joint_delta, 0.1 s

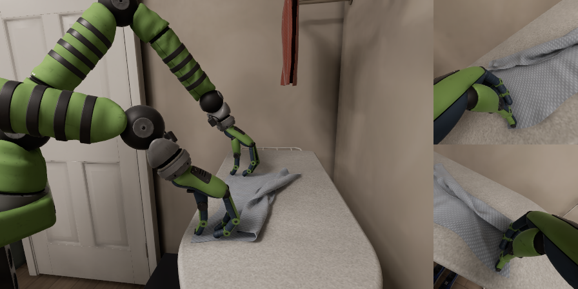R joints -49 88 27 40 -48 41 32, 467 519 896, -17 8 -98, 66 75 -5, 24, tips 15 22 147, 23 61 143, 7 61 143. L joints 71 16 -10 107 59 20 -89, 222 801 896, -6 -6 -100, -71 -70 9, 25, tips 15 -21 147, 23 -60 143, 6 -61 143. Torso joints 466. Camera 907 253 1195, -81 54 -23, 57 82 -4

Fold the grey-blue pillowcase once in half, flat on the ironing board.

R485489477519486509521501t500498500i500499500m499500501 L500501500501499499500501t500500500i500499500m500500501
